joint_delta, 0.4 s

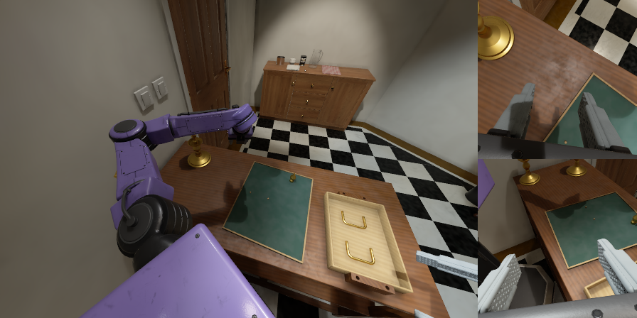R joints 145 77 41 126 -6 -71 123, 373 -141 370, -13 83 -55, 97 21 9, 94. L joints 111 85 71 115 29 108 46, 482 480 264, 26 41 -88, 79 -61 -5, 54. Torso joints 817. Base. Head 48 46. Camera 104 60 734, 47 51 -72, 74 -67 0

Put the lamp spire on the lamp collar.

R500500500500501500500500 L388263552305663431562500 B500500500
